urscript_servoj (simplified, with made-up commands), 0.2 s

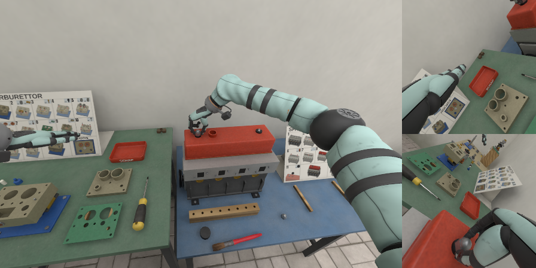R joints 89 42 -72 67 133 -71 -19, 591 -60 1043, 0 -1 -100, 25 97 -1, 7, tips 12 25 104, 13 53 105, 5 36 61. L joints 44 99 -24 124 107 -74 55, 438 326 1107, -1 0 -100, -98 21 1, 25, tips 46 -87 63, 22 -120 81, 4 -129 86. Torso joints 274. Base. Head -7 34. Camera 132 -9 1413, 77 -11 -63, -13 -99 1
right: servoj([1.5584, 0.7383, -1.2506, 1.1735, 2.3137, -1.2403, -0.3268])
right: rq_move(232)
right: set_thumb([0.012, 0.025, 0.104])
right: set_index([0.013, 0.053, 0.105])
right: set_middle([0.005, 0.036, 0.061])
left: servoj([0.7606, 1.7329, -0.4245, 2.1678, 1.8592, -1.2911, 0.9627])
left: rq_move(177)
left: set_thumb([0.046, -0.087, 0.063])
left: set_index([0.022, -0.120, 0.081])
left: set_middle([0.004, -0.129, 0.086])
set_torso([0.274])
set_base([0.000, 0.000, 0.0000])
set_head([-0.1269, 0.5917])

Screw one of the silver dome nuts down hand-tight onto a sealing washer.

right: servoj([1.6690, 0.8400, -1.4672, 1.4271, 1.9378, -0.9305, 0.3308])
right: rq_move(255)
right: set_thumb([0.015, 0.043, 0.097])
right: set_index([0.016, 0.036, 0.098])
right: set_middle([0.005, 0.036, 0.058])
left: servoj([0.7555, 1.7303, -0.4266, 2.1658, 1.8536, -1.2863, 0.9596])
left: rq_move(178)
left: set_thumb([0.047, -0.087, 0.063])
set_torso([0.276])
set_base([0.000, 0.000, 0.0003])
